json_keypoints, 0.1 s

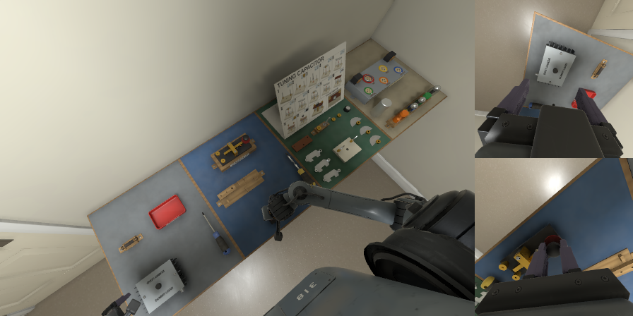R 200 -204 62, 0 0 -100, 45 89 0, 26. L 221 325 219, 11 -9 -99, 99 14 10, 94. Base. Head -36 69. Camera 205 -33 956, 29 -22 -93, -59 -81 0
{"right": {"points": [200.3, -204.5, 182.3, 189.5, -225.0, 62.3, 210.4, -183.7, 62.3]}, "left": {"points": [207.2, 335.7, 337.8, 277.0, 332.8, 224.8, 164.7, 317.3, 213.3]}, "base": [0.0, 0.0, 0.000], "head": [-0.635, 1.198]}

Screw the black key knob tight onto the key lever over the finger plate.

{"right": {"points": [200.8, -203.8, 182.3, 186.3, -214.0, 62.3, 214.8, -193.2, 62.3]}, "left": {"points": [207.5, 335.3, 337.7, 277.3, 332.4, 224.7, 164.9, 316.9, 213.2]}, "base": [0.0, 0.1, 0.000], "head": [-0.633, 1.198]}
